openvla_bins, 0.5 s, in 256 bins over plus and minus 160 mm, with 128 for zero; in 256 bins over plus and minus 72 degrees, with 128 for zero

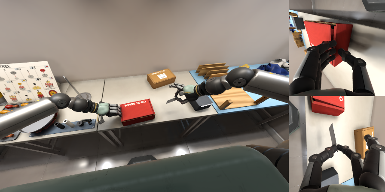R 209 8 620, -42 22 88, -24 -96 12, 0, tips 0 -7 143, 23 77 145, 0 4 146, -23 88 141. L -177 116 652, 69 31 65, -69 56 46, 4, tips 0 12 145, 23 -10 147, 0 -10 147, -23 -10 146. Base. Head -9 52. Camera 666, 0 -62 -78

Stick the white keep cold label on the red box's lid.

28 121 132 126 130 132 0 128 128 128 128 128 128 128 128 128 128 128 128 128 128 128 128 128 128 4 128 128 128 128 128 128 128 128 128 128 128 128 128 128 128 128 128
